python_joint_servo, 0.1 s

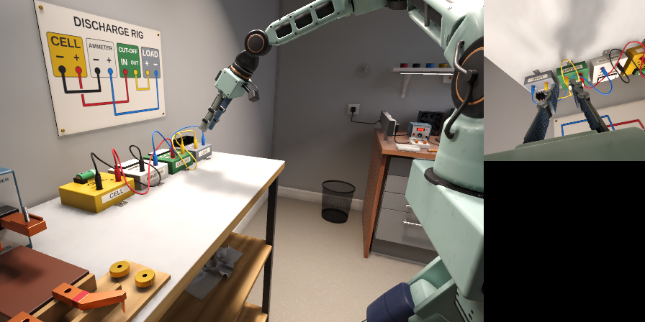R joints -104 -54 -116 94 -58 33 9, 619 -317 157, 56 -4 -82, 7 100 0, 30. Torso joints 352. Base. Camera 251 452 298, 30 -91 -30, -95 -32 2
arm.servo_j([-1.810, -0.940, -2.025, 1.640, -1.012, 0.569, 0.156])
arm.gripper.move(0.030)
torso.move(0.352)
base.move(0.000, 0.000, 0.000)

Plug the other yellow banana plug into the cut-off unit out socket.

arm.servo_j([-1.767, -0.901, -1.940, 1.610, -0.907, 0.772, 0.073])
